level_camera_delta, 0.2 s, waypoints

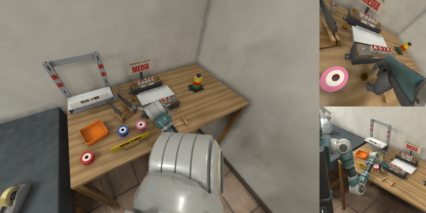R -11 605 469, -1 100 0, 21 0 98, 22, tips 15 21 124, 16 73 126, 6 43 74, -10 40 66, -21 39 60. Base. Head -72 47. Camera 1446, 0 73 69, 100 0 0

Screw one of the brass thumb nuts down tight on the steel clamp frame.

R498501500500500500499t500500500i500500500m500500500r500500500l500500500 B500500500 E500500
